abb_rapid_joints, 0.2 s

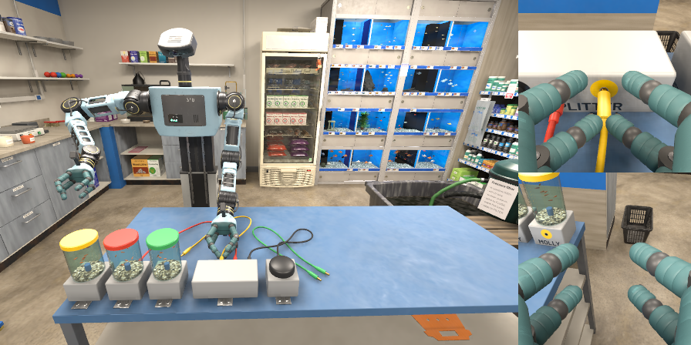R joints -24 86 -15 125 139 29 25, 502 -316 1041, 93 18 -33, 19 -98 0, 36, tips 19 -26 131, 19 26 131, -19 27 131, -19 -26 131. L joints 14 -5 4 70 4 -12 79, 675 216 919, 95 -1 -32, -1 -100 -1, 24, tips 19 20 131, 19 -20 131, -19 -9 128, -19 9 128. Torso joints 820. Base. Camera 1286 301 1411, -93 4 -35, 4 100 1
T_ROB_R: MoveAbsJ [-23.8,85.9,-15.3,124.5,139.2,29.3,25.4], vmax, fine, tool0;
T_ROB_R: g_MoveTo 35.6;
T_ROB_R: Set_thumb [18.6,-26.1,130.9];
T_ROB_R: Set_index [18.6,25.8,131.2];
T_ROB_R: Set_middle [-18.6,26.6,131.0];
T_ROB_R: Set_ring [-18.6,-26.2,131.0];
T_ROB_L: MoveAbsJ [14.4,-5.4,3.9,69.5,3.6,-12.1,79.4], vmax, fine, tool0;
T_ROB_L: g_MoveTo 23.6;
T_ROB_L: Set_thumb [18.6,19.9,130.9];
T_ROB_L: Set_index [18.6,-20.0,131.0];
T_ROB_L: Set_middle [-18.6,-9.0,128.3];
T_ROB_L: Set_ring [-18.6,8.7,128.4];
Set_torso [820.4];
Set_base [0.0,0.0,0.0];

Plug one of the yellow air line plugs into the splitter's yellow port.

T_ROB_R: MoveAbsJ [-23.7,85.7,-15.3,124.5,139.3,29.2,25.1], vmax, fine, tool0;
T_ROB_R: g_MoveTo 35.8;
T_ROB_R: Set_thumb [18.6,-26.4,130.9];
T_ROB_R: Set_index [18.6,25.9,131.2];
T_ROB_R: Set_middle [-18.6,26.9,130.9];
T_ROB_R: Set_ring [-18.6,-26.7,130.9];
T_ROB_L: MoveAbsJ [15.7,-5.4,4.1,68.0,3.5,-12.1,79.4], vmax, fine, tool0;
T_ROB_L: g_MoveTo 23.8;
T_ROB_L: Set_thumb [18.6,19.5,130.9];
T_ROB_L: Set_index [18.6,-20.1,131.0];
T_ROB_L: Set_middle [-18.6,14.7,113.5];
T_ROB_L: Set_ring [-18.6,-14.8,113.7];
Set_base [-0.1,0.2,0.0];
